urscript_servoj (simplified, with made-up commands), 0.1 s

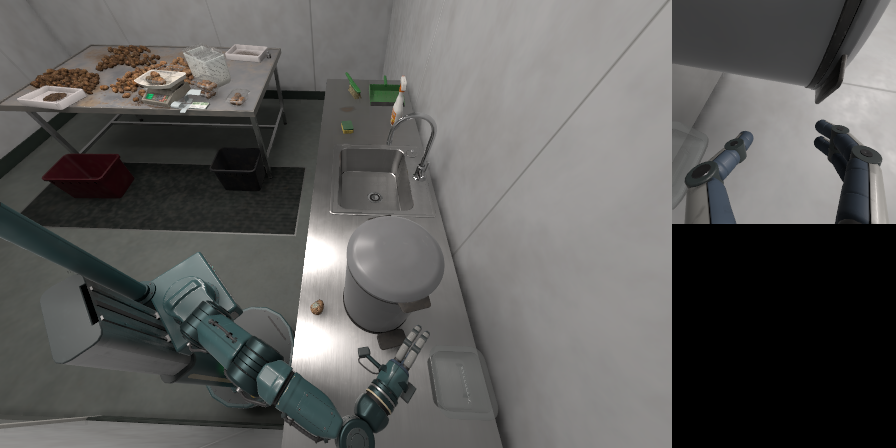R joints 82 -9 54 43 88 77 -109, 432 -547 1224, 100 7 -7, 5 21 98, 62, tips 0 -39 122, 10 38 123, -10 37 123. Torso joints 712. Camera 225 -493 1824, 40 42 -82, 73 -68 0
servoj([1.4318, -0.1546, 0.9498, 0.7592, 1.5302, 1.3408, -1.9047])
rq_move(106)
set_thumb([0.000, -0.039, 0.122])
set_index([0.010, 0.038, 0.123])
set_middle([-0.010, 0.037, 0.123])
set_torso([0.712])

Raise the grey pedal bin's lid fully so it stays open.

servoj([1.4420, -0.1947, 0.9453, 0.7807, 1.6320, 1.3648, -1.8313])
rq_move(105)
set_middle([-0.010, 0.038, 0.123])
